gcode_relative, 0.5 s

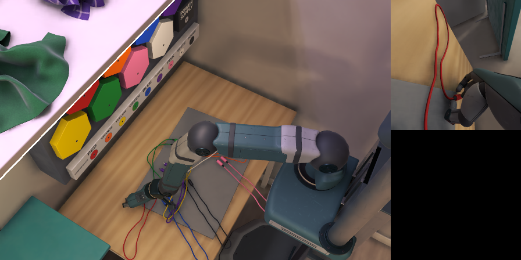R 617 226 7, 42 -27 -87, 55 84 0, 14, tips 17 27 106, 17 67 108, 6 44 74. Base. Camera 95 681 1493, 27 -48 -83, -86 -51 1

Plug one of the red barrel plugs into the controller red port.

G91 G1 X1.9 Y-0.2 Z-1.0 A0.0 B0.0 C-0.5 S14.3
